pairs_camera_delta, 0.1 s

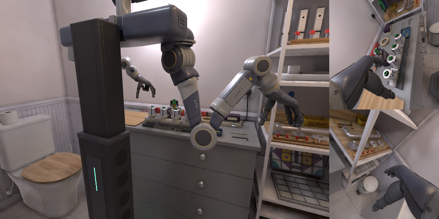R 425 50 632, 0 97 24, 100 0 2, 96, tips 15 -12 123, 21 106 124, 4 106 125, -13 107 122, -28 104 102. L -124 -88 1086, 1 97 24, -95 9 -31, 91, tips 15 6 124, 23 -100 126, 6 -100 125, -10 -40 64, -22 -40 58. Base. Camera 388, -1 -97 -24

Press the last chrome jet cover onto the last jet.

R: position x=+0 y=+0 z=+0 rotation rx=-0.1 ry=+0.0 rz=+0.0 | L: position x=-5 y=-4 z=-7 rotation rx=-0.2 ry=+0.0 rz=+0.2 grip=+1 thumb thumb_x=-1 thumb_y=+1 thumb_z=+0 index index_x=+0 index_y=+0 index_z=+0 middle middle_x=+0 middle_y=+0 middle_z=+1 ring ring_x=+0 ring_y=+0 ring_z=+2 little little_x=+0 little_y=+0 little_z=+1 | base forward=+0 left=+0 turn_left=+0.0
